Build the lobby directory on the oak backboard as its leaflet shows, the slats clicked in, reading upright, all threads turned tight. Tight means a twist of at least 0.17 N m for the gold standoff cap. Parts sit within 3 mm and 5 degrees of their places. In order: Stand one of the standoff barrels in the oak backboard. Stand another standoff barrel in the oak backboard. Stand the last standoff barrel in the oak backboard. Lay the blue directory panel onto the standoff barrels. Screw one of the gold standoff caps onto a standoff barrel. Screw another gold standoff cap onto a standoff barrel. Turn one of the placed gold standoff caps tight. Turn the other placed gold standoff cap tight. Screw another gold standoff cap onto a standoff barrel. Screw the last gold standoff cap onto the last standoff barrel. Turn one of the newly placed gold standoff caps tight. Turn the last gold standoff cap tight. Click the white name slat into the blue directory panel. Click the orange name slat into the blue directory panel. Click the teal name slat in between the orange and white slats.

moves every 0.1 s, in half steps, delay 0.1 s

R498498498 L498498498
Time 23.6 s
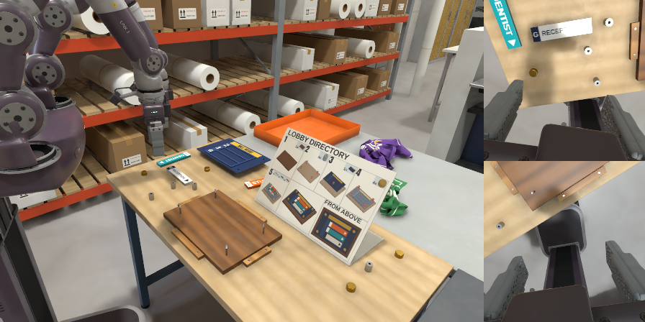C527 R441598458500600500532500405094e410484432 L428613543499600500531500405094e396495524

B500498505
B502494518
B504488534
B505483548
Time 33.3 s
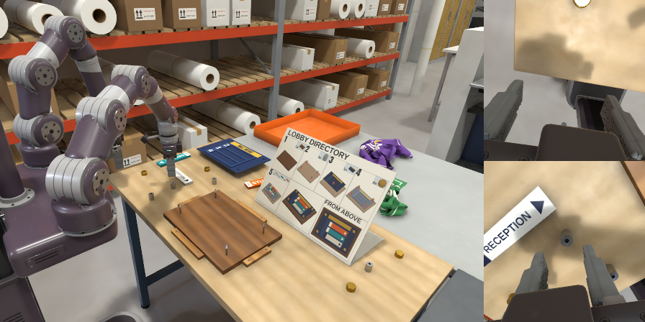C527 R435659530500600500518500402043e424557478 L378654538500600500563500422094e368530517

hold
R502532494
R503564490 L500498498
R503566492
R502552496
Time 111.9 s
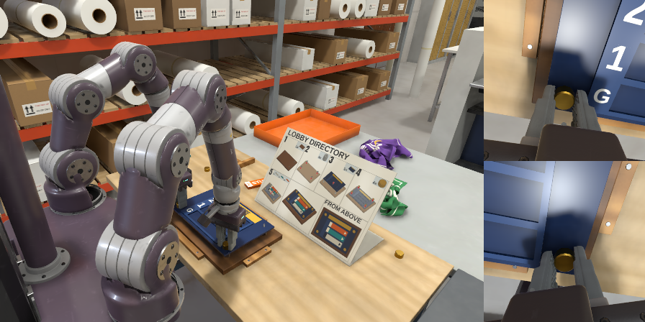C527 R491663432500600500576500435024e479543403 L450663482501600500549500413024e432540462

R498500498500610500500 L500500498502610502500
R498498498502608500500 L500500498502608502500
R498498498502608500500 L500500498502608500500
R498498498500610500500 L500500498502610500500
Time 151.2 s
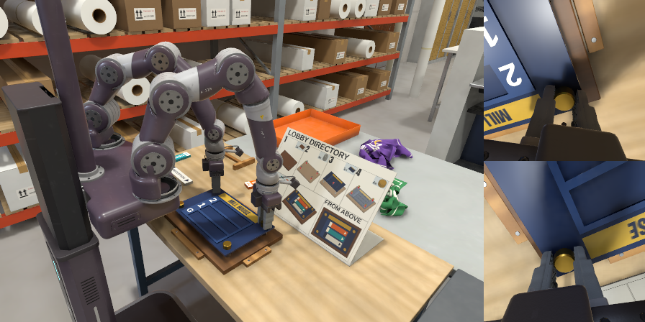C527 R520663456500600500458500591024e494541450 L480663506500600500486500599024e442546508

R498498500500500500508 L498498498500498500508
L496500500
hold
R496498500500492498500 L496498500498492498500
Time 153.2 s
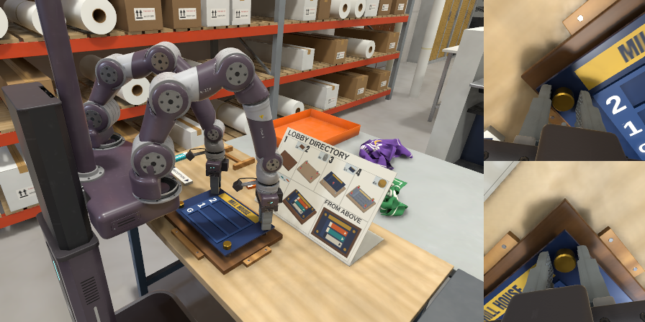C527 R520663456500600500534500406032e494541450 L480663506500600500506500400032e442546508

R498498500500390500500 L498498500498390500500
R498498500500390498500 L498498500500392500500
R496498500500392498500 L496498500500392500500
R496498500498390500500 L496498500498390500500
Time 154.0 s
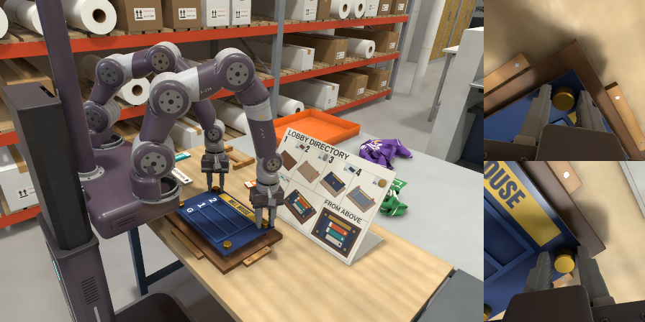C527 R520663456500600500590500543032e494541451 L480663506500600500599500516032e442546508

R498496500500390500500 L498498500498392500500
R496496500500390500500 L498498500500390500500
R496498500500390500500 L496498500500390500500
R498498500500398500500 L496498500500398500500
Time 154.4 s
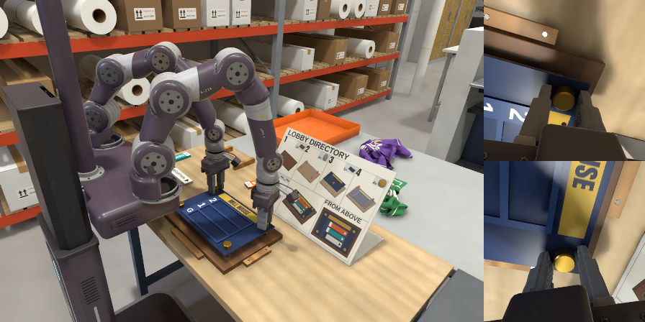C527 R520663456500600500529500596032e494541451 L480663506500600500555500584032e442546508

R498498500502438498500 L498498500500436500500
R498498500502480498500 L498498500
R498498500500496500500
R498498500500500500468 L498498500500500500468
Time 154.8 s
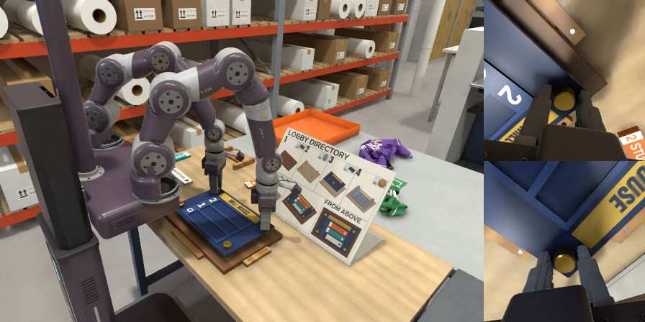C527 R520663456500600500501500600032e494541451 L480663506500600500529500596032e442546508

hold
hold
hold
R498498500500508500500 L498500500500508498500
R498498500500546500500 L498500500500548498500
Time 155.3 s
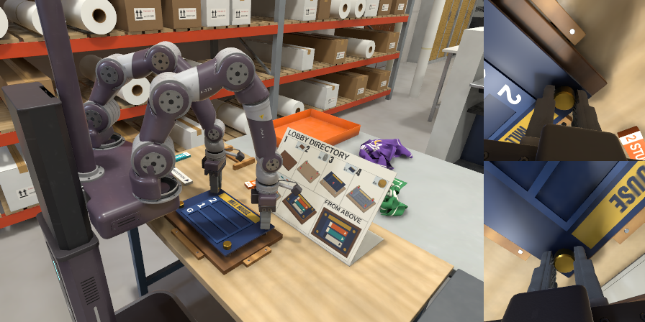C527 R520663456500600500502500600024e494541450 L480663506500600500529500596024e442546508

R498498500500588500500 L498500500502588500500
R498498500500606500500 L498500500502606500500
R498498500500610500500 L498500500500610498500
R498498500500610500500 L498500502500608498500
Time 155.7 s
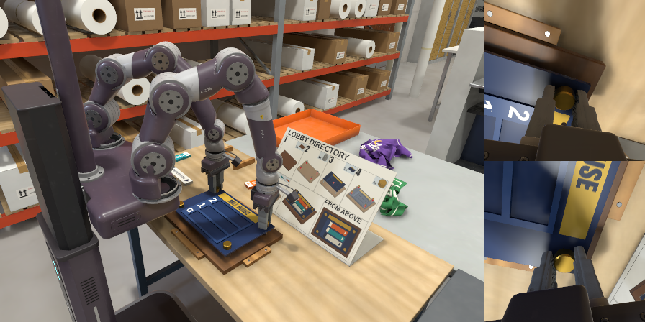C527 R520663456500600500562500579024e494541451 L480663506500600500581500558024e442546508

R498498500500610500500 L498500502502608498500
R498498500500610500500 L498500502502610498500
R498498500500608500500 L498500502502610498500
R498498500500608500500 L500500502500610498500
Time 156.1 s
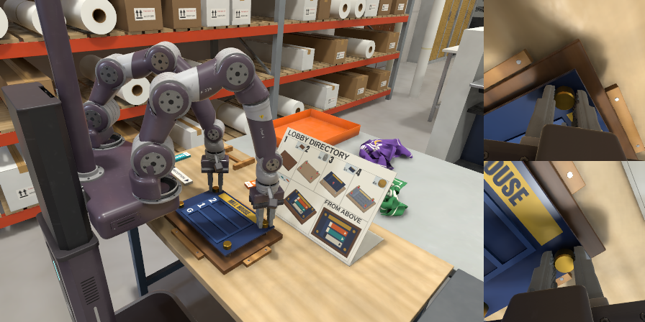C527 R520663456500600500600500507024e494541451 L479663506500600500598500479024e442546508

R498498500500610500500 L500500502500610498500
R498498500500610500500 L500500502502610498500
R498498500500610500500 L500500502502608498500
R498498500500610500500 L500500500500608498500
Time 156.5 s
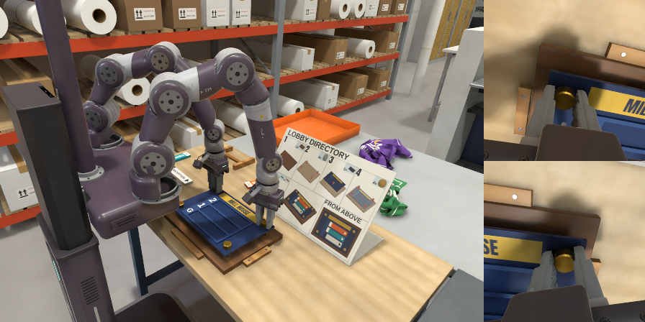C527 R520663456500600500572500431024e494541451 L479663506500600500550500413024e442546508

R498498500500610500500 L502500500500610498500
R498498500500608500500 L502500500500610498500
R498498500500610500500 L502500500500610498500
R498498500500610500500 L502500500500610498500
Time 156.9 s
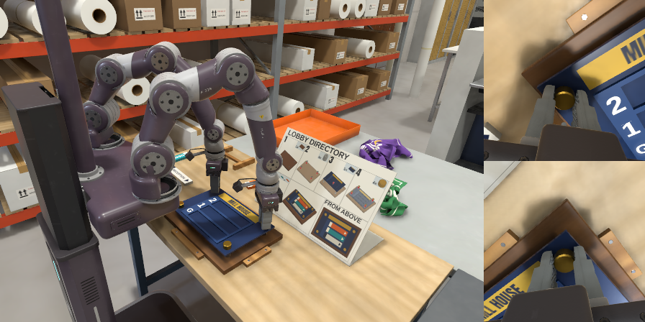C527 R520663456500600500498500400024e494541451 L479663506499600500470500405024e442546508

R498498500500610500500 L502500498500610498500
R498498500500610500500 L502500498500610498500
R498498500500608500500 L500500498500610498500
R498498500500610500500 L500500498500610498500
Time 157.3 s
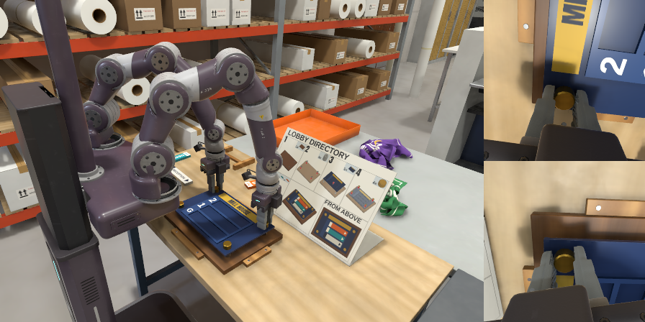C527 R520663456500600500424500435024e494541450 L479663507499600500409499459024e442546508

R498498500500610500500 L500500498500608498500
R498498500500610500500 L500500498500608496500
R498498500500608500500 L500500498500610496500
R498498500500608500500 L498500498500610498500
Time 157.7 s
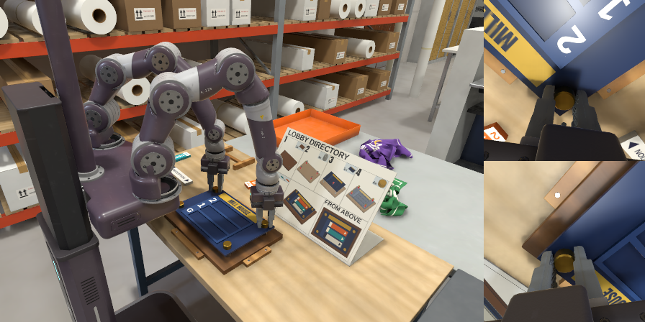C527 R520663456500600500401500513024e494541450 L480663507500600500408500540024e442546508

R498498500500610500500 L498500498500610498500
R498498500500610500500 L498500498500608498500
R498498500500602500500 L498500498500600498500
R498498500500564500500 L498500498500564500500
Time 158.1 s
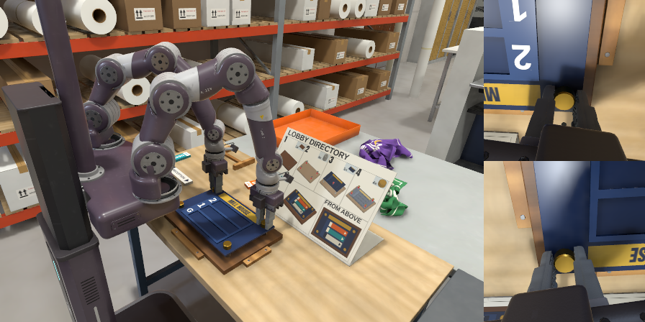C527 R520663456500600500442500582024e494541450 L480663506500600500467500594024e442546508

hold
hold
hold
R498498500500500500510 L498498500500500500510
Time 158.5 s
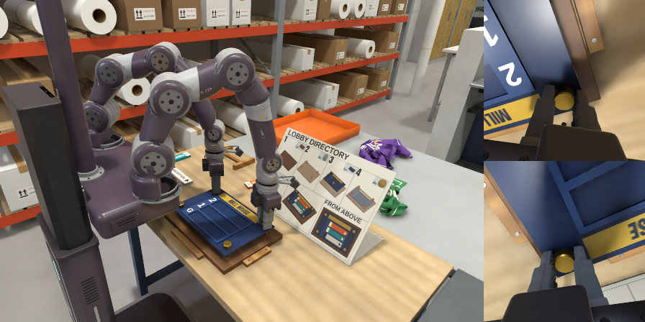C527 R520663456500600500458500591024e494541450 L480663506500600500485500599024e442546508

R498498500500500500508 L498498500500500500508
hold
hold
R496498500500476500500 L496500500500474498500
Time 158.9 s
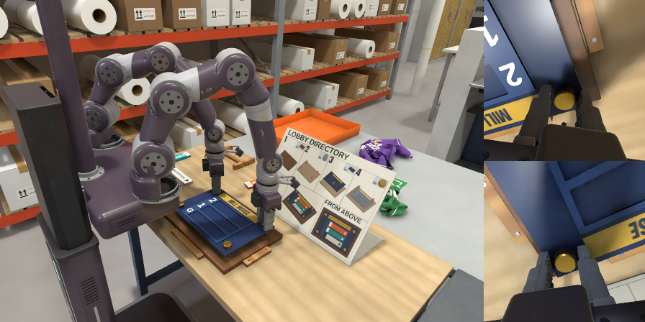C527 R520663456500600500458500591032e494541450 L480663506500600500486500599032e442546508

R498498500500432500500 L496500500498430500500
R498498500500402500500 L498498500498402500500
R498498500500394500500 L498498500500394500500
R496498500500392500500 L498498500500392500500
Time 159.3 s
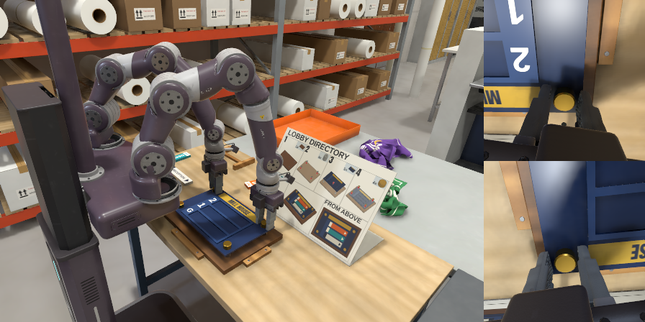C527 R520663456500600500417500556032e495541451 L480663506500600500436501577032e442546508

R496496500500392500500 L498498500500392500500
R498496500500392500500 L496498500498392500500
R498498500500392500500 L496498500498392500500
R498498500500392500500 L498498500500392502500
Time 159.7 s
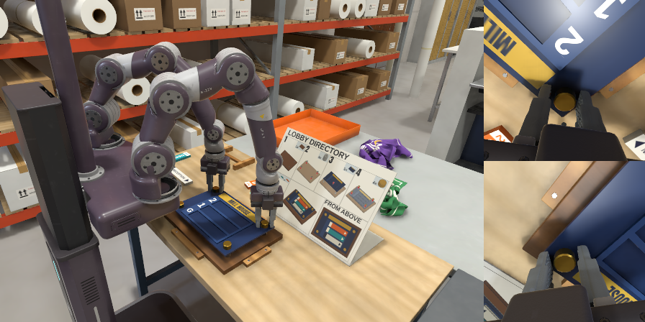C527 R520663456500600500403500477032e494541451 L480663506501600500400501505032e442546508

R498498500500392500500 L498498500500392502500
R498498500500392500500 L498498500498394500500
R498498500500392500500 L498498500498392500500
R498498500500392500500 L496500500500392500500
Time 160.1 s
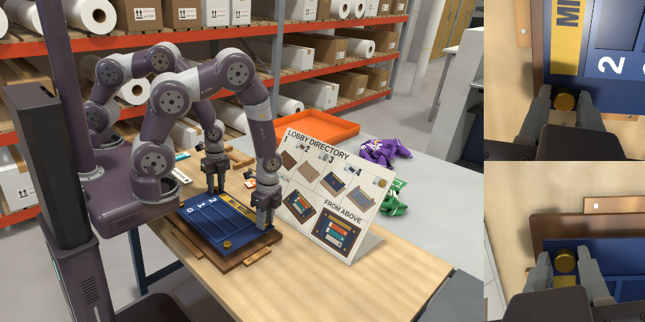C527 R520663456500600500451500413032e494541451 L480663506500600500428500430032e442546508

R498498500500392500500 L498500500500392500500
R498498500500394500500 L498498500498394500500
R496498500500392500500 L498498500498392500500
R496498500500392500500 L496498500500392500500
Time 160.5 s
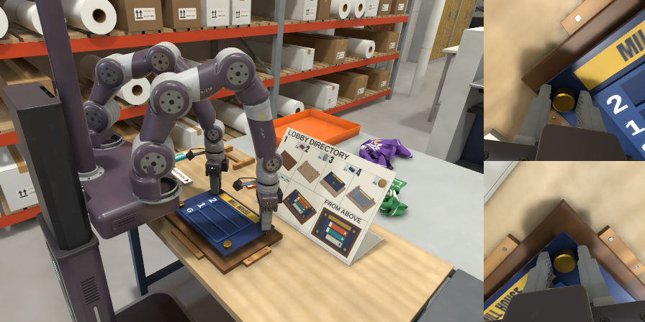C527 R520663456500600500530500405032e495541450 L480663506500600500502500400032e442546508

R498498500500392500500 L496498500500392500500
R498498500498392500500 L498498500498392500500
R498498500498392500500 L498498500498392500500
R498498500500392500500 L498498500498392500500
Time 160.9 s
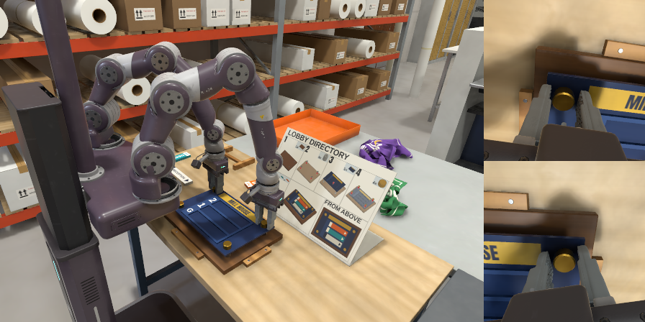C527 R520663456500600500591500458032e495541451 L480663506500600500575500434032e442546508

R498498500500394500500 L498498500500394500500
R496498500500392500500 L498498500500392500500
R496498500500392500500 L498498500498392500500
R498498500500418500500 L498498500498416500500
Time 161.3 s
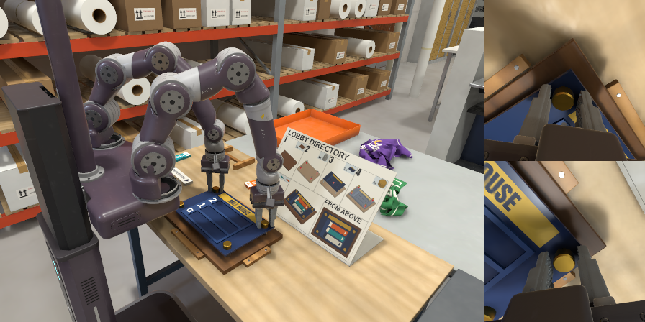C527 R520663456500600500593500537032e495541451 L480663506500600500600500510032e442546508

R498498500500460500500 L498498500500460500500
hold
hold
R496498500500500498468 L496500500500502498468
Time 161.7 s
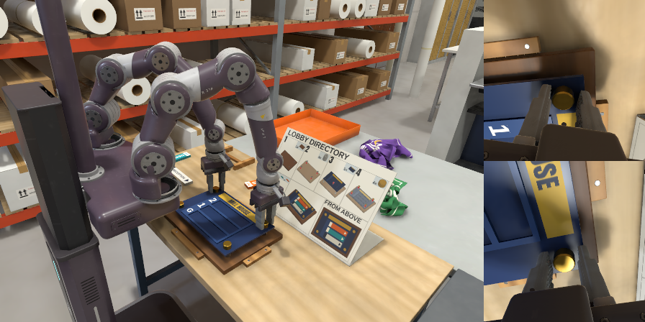C527 R520663456500600500579500562032e495541451 L480663506500600500593500537032e442546508

hold
L496498500500500500500
hold
R498498500500526500500 L498498500500524500500
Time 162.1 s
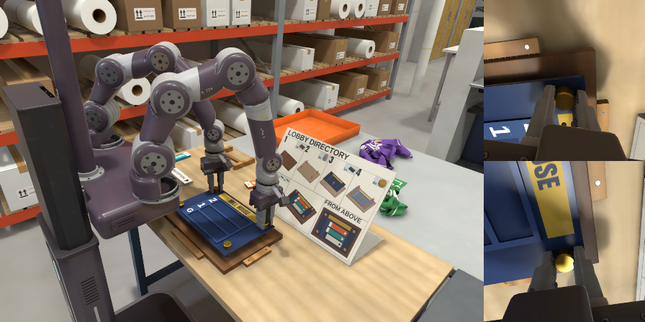C527 R520663456500600500579500562024e495540451 L480663506500600500593500537024e442546508

R498498500500570500500 L498498500500570500500
R498498500500600500500 L498498500502600500500
R498498500500608500500 L498498500502608500500
R498498500500608500500 L498498500500608498500
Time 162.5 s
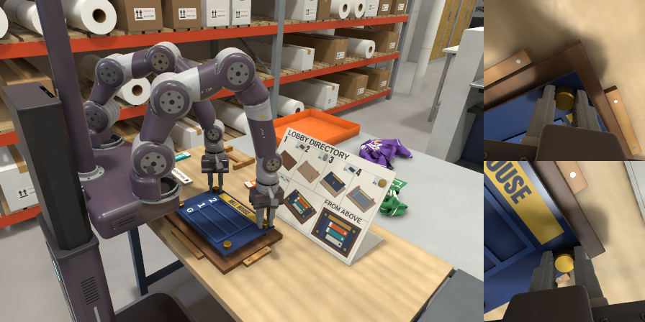C527 R520663456500600500599500511024e495541451 L480663506500600500598500482024e442546508

R498498500500610500500 L498498500500608498500
R498498500500610500500 L500498500500610498500
R498498500500610498500 L500498500502610498500
R498498500500610498500 L500498500502610498500
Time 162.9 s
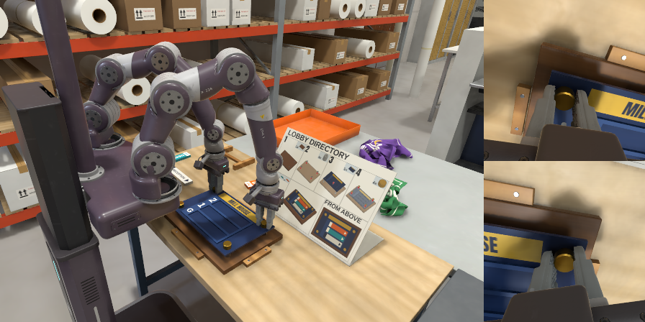C527 R520663456500600500575500433024e495541451 L479663506500600500553500415024e442546508

R498498500500608500500 L500498500500610500500
R498498500500608500500 L500498500500608500500
R498498500500610498500 L500498500502608498500
R498498500500610498500 L500498500502610498500
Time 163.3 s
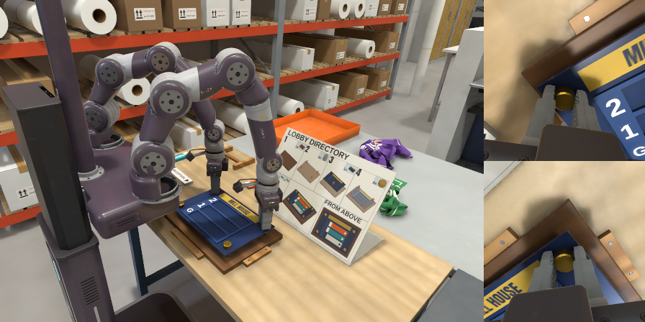C527 R520663456500600500501500400024e495541451 L479663506499600500474499404024e442547508

R498498500500610500500 L500498500502610498500
R498498500500610500500 L500498498502610498500
R498498500500608498500 L500498498502610498500
R498498500500610498500 L500498498500610498500
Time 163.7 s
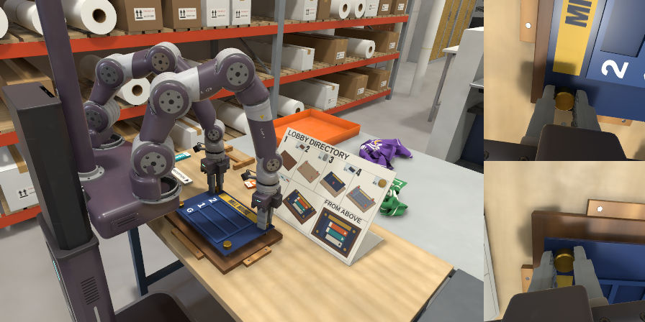C527 R520663456500600500426500432024e494541451 L479663506499600500410499455024e442547508

R498498500500610500500 L500498498500608498500
R498498500502610500500 L500498498500610498500
R498498500500610498500 L498498498500610498500
R498498500500612498500 L498498498500610498500
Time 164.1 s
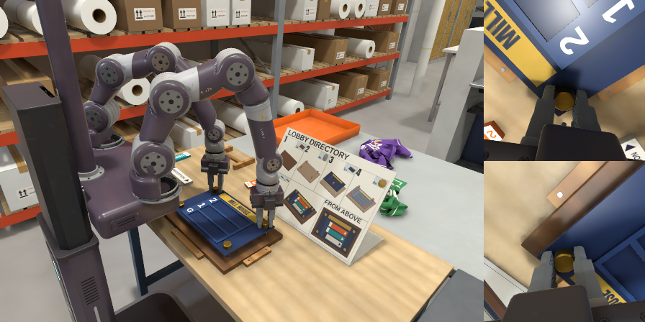C527 R520663456500600500400500508025e494541451 L480663506499600500407499536024e442547508

R498498500500612500500 L498498500500612498500
R498498500500596500500 L500498500500598498500
R498498500500572500500 L500498500500572498500
R498498500500548500500 L498498500500546498500
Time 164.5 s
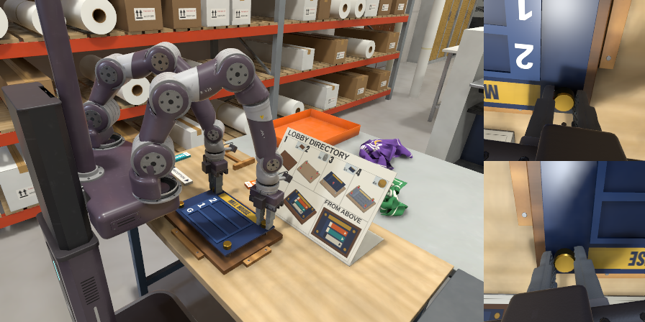C527 R520663456500600500432500574024e494541450 L480663506500600500456500590024e442547508

R498498500500528500500 L498498498500528500500
R496498500500514498500 L498498498500516500500
R496498500500506498500
hold
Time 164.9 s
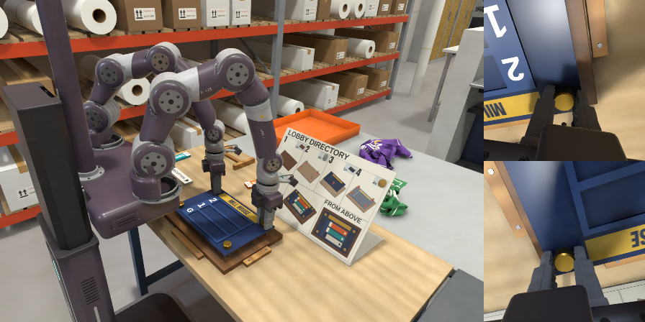C527 R520663456501600500447500585024e494541451 L480663506500600500473500596024e442547508

hold
R496498500500502500512 L498498500500500500512
hold
hold
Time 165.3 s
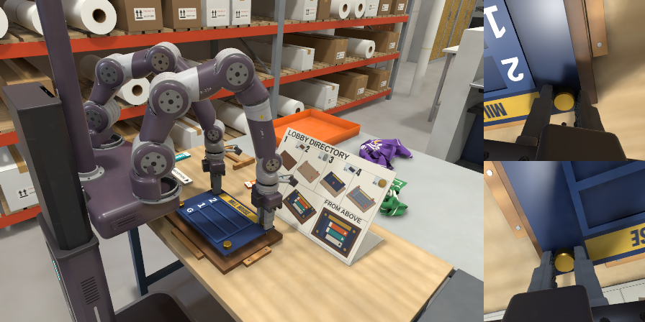C527 R520663456501600500448500585024e494541451 L480663506500600500473500596036e442547508

hold
hold
hold
R498498500500500500500
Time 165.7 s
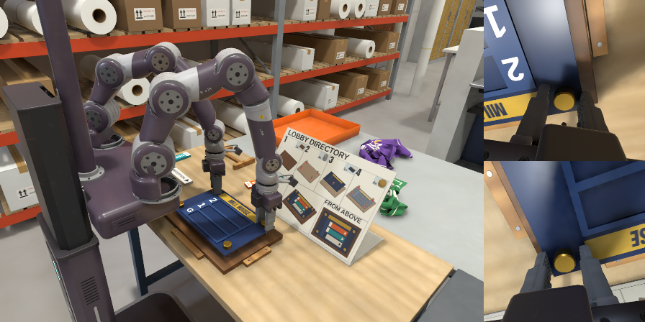C527 R520663456501600500448500585036e494541451 L480663506500600500473500596036e442547508

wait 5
L496498500
hold
hold
L496498500500500500464
hold
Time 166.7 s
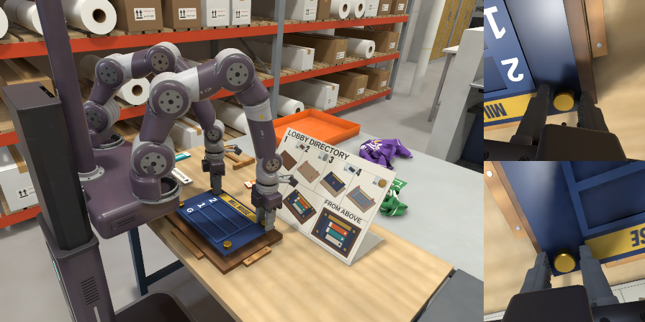C527 R520663456500600500448500585036e494541451 L479663506500600500473500596034e442546508

hold
hold
L498498502500502498500
L498498502500506498500
L498498502500508500500
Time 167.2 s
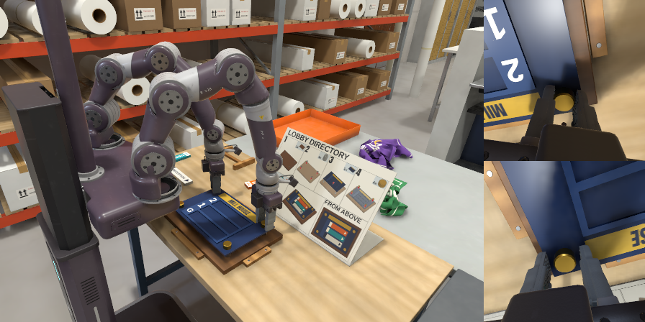C527 R520663456500600500448500585036e494541451 L479663506501600500474500597024e442546508

hold
L498498500500504500500
hold
hold
L498498500500502500512
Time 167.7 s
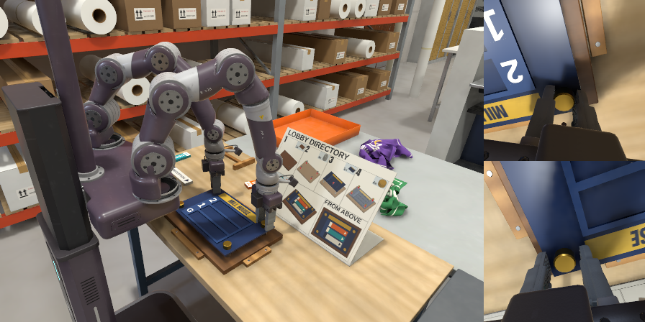C527 R520663456500600500448500585036e494541451 L479663506500600500476500597024e442546508

hold
hold
hold
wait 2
R496480502500484500524 L496486502500484500524
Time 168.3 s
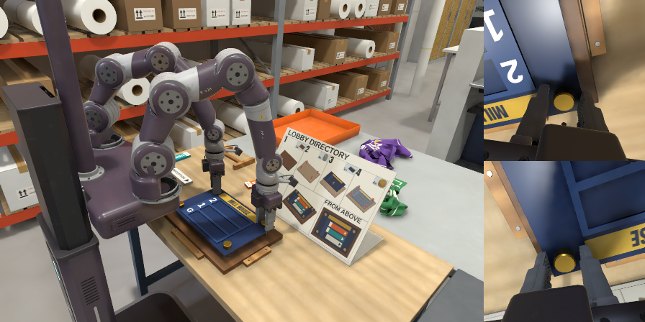C527 R520663456500600500448500585036e494541451 L480663506500600500477500597036e442546508

R495464508500466500500 L492472505500468500500
R488458525500460500500 L485464515500464498500
R483462543500462500500 L474464524500464500500
R480474557500462500500 L468472532500462500500
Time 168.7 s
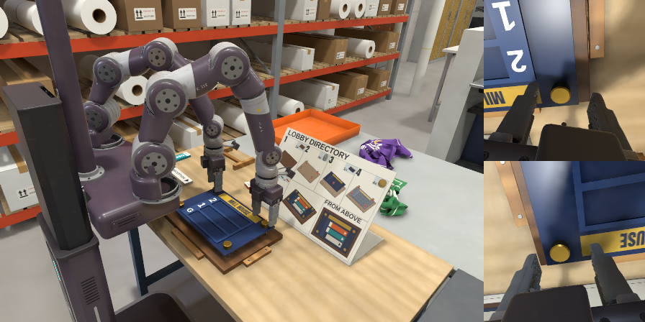C527 R518656460501600500429500571060e488535453 L478658508501600500456500590060e437541510

R480486561500462500500 L466484538500462500500
R480494563500462502500 L464492538500464502500
R478498566500462502500 L462496539500464502500
R478498566502462500500 L463498541500464500500
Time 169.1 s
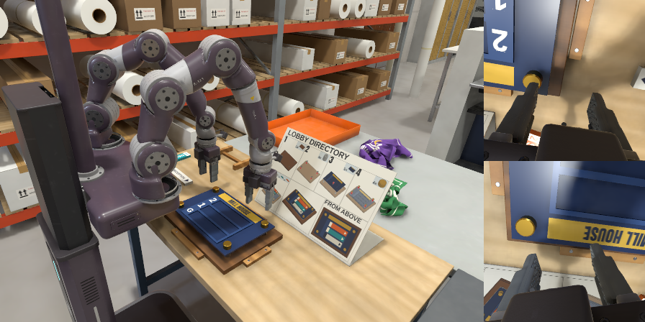C527 R514654473500600499412500547060e485535461 L471654517500600500433501574060e432537515

R478498566502460500500 L461500541500462500500
R476498564502460500500 L460500539500462502500
R476500564502462500500 L462498539500464502500
R478500566500462500500e491504519 L463500541502464500500e489490523
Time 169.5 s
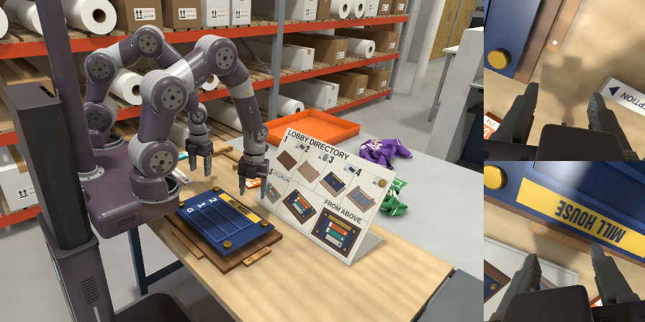C527 R510654487501600500402501519060e482536468 L463654525500600499414501552060e428535520

R480498565500462502500e486514535 L463500541502462500500
R480498565502462502500e490512533 L462500539500462502500
R482500565502462500500e488512535 L462498539500464502500
R486500565502460500500e492514535 L462498539502464500500
